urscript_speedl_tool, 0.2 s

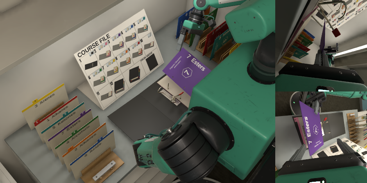R 219 1034 1037, -27 82 -50, -65 -54 -53, 110. L 272 1140 886, -30 -22 93, -45 -83 -34, 2. Base. Camera 2086, 0 79 61, 100 0 0

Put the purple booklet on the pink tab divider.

speedl(in_tool([0.037, 0.099, 0.135, 0.84, 0.03, -0.23]), a=5) # right
rq_move(0) # right
speedl(in_tool([0.025, -0.052, -0.002, 0.31, 0.18, 0.88]), a=5) # left
rq_move(255) # left
set_base([0.000, 0.000, 0.00])
